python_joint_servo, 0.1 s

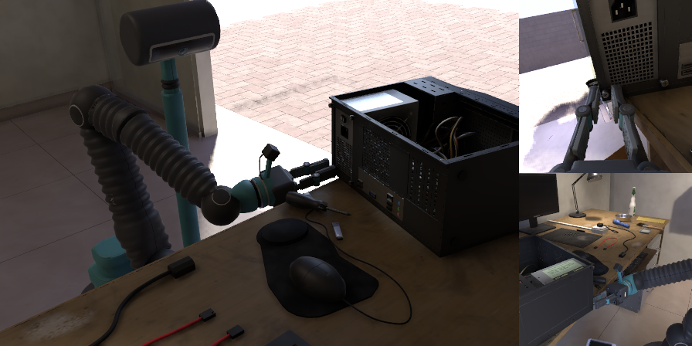R joints -14 -24 141 110 67 -112, 343 277 14, 27 96 10, 95 -25 -17, 16. Torso joints 91. Camera 1111 -455 546, -72 53 -45, 61 79 -6
arm.servo_j([-0.242, -0.426, 2.461, 1.918, 1.165, -1.959])
arm.gripper.move(0.016)
torso.move(0.091)

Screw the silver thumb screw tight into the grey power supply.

arm.gripper.move(0.000)
